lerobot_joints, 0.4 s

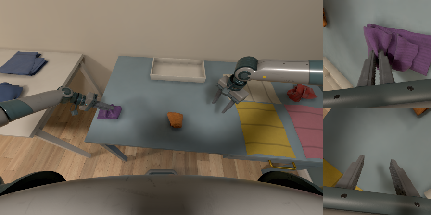R joints 86 57 -108 118 -103 72 -59, 503 -312 988, 1 0 -100, 84 55 1, 60. L joints 50 60 -85 82 128 -44 0, 562 324 862, 12 -68 -72, -13 71 -69, 8. Torso joints 872. Base. Head 0 58. Camera 124 1 1582, 53 0 -85, 0 -100 0
{"right_j1.pos": 85.6, "right_j2.pos": 57.3, "right_j3.pos": -107.8, "right_j4.pos": 118.4, "right_j5.pos": -103.3, "right_j6.pos": 72.1, "right_j7.pos": -59.4, "right_grip.pos": 47, "left_j1.pos": 50.4, "left_j2.pos": 59.8, "left_j3.pos": -84.9, "left_j4.pos": 81.5, "left_j5.pos": 127.7, "left_j6.pos": -43.9, "left_j7.pos": -0.4, "left_grip.pos": 6, "t1.pos": 871.9, "forward.pos": 0.0, "left.pos": 0.0, "turn_left.pos": 0.0, "pan.pos": 0.0, "tilt.pos": 58.0}

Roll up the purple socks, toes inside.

{"right_j1.pos": 85.6, "right_j2.pos": 57.3, "right_j3.pos": -107.8, "right_j4.pos": 118.4, "right_j5.pos": -103.3, "right_j6.pos": 72.1, "right_j7.pos": -59.4, "right_grip.pos": 47, "left_j1.pos": 50.4, "left_j2.pos": 59.8, "left_j3.pos": -84.9, "left_j4.pos": 81.9, "left_j5.pos": 127.6, "left_j6.pos": -43.6, "left_j7.pos": -0.1, "left_grip.pos": 6, "t1.pos": 871.8, "forward.pos": 0.1, "left.pos": 0.0, "turn_left.pos": 0.0, "pan.pos": 0.1, "tilt.pos": 57.9}
